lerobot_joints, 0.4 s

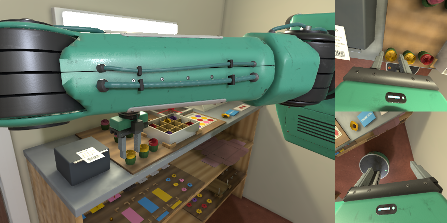R joints 144 80 -126 124 -73 99 -137, 412 -405 1074, 0 0 -100, 0 -100 0, 110. L joints 90 81 -106 123 -99 77 -123, 431 407 851, 0 -1 -100, 23 -97 0, 44. Torso joints 593. Base. Camera -106 654 1195, 77 -55 -33, -57 -82 4
{"right_j1.pos": 144.1, "right_j2.pos": 79.7, "right_j3.pos": -126.2, "right_j4.pos": 124.4, "right_j5.pos": -73.0, "right_j6.pos": 99.4, "right_j7.pos": -136.8, "right_grip.pos": 100, "left_j1.pos": 90.3, "left_j2.pos": 80.5, "left_j3.pos": -106.2, "left_j4.pos": 123.1, "left_j5.pos": -98.5, "left_j6.pos": 76.5, "left_j7.pos": -123.0, "left_grip.pos": 40, "t1.pos": 593.3, "forward.pos": 0.0, "left.pos": 0.0, "turn_left.pos": 0.0}

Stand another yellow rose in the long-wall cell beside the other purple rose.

{"right_j1.pos": 144.1, "right_j2.pos": 79.7, "right_j3.pos": -126.2, "right_j4.pos": 124.4, "right_j5.pos": -73.0, "right_j6.pos": 99.3, "right_j7.pos": -136.8, "right_grip.pos": 100, "left_j1.pos": 90.2, "left_j2.pos": 80.4, "left_j3.pos": -106.2, "left_j4.pos": 123.0, "left_j5.pos": -98.5, "left_j6.pos": 76.6, "left_j7.pos": -123.0, "left_grip.pos": 29, "t1.pos": 593.2, "forward.pos": 0.0, "left.pos": 0.0, "turn_left.pos": 0.0}
